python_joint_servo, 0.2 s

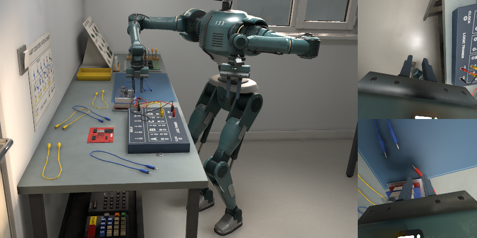R joints 92 41 -111 104 -92 71 6, 441 -175 54, -1 0 -100, -83 55 1, 26. L joints 118 87 -113 117 -95 91 -115, 379 430 183, 12 10 -99, 58 -81 -1, 26. Torso joints 383. Base. Camera 1437 1415 628, -58 -73 -36, -79 61 4
right.servo_j([1.608, 0.715, -1.929, 1.808, -1.612, 1.247, 0.108])
right.gripper.move(0.026)
left.servo_j([2.056, 1.522, -1.967, 2.037, -1.663, 1.583, -2.015])
left.gripper.move(0.026)
torso.move(0.383)
base.move(0.000, 0.000, 0.000)

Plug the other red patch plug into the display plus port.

right.servo_j([1.602, 0.716, -1.932, 1.806, -1.621, 1.240, 0.106])
